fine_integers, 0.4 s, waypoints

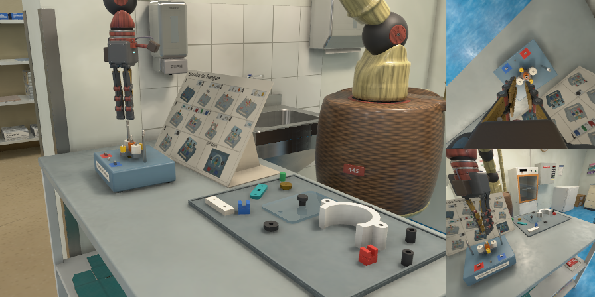R 631 -466 192, 1 0 -100, -85 -53 0, 21. Camera 1337 393 401, -76 -58 -28, -61 79 0
63063,-46553,19214,-27438,15267,-88,2058

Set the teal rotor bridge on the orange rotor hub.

60264,-37856,18619,-23282,21076,-23,3756
